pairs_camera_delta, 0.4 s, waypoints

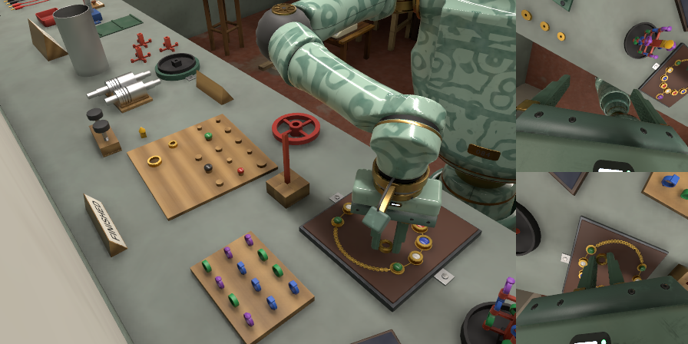R 195 106 644, 8 74 66, -95 -15 29, 19. L 466 52 431, 9 75 66, -82 -33 47, 110. Base. Camera 1450, -8 -75 -66

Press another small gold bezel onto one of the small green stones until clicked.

R: position x=+21 y=+20 z=+1 rotation rx=-0.3 ry=+0.0 rz=-0.1 grip=-19 | L: position x=+0 y=+0 z=+0 | base forward=+0 left=+0 turn_left=+0.0
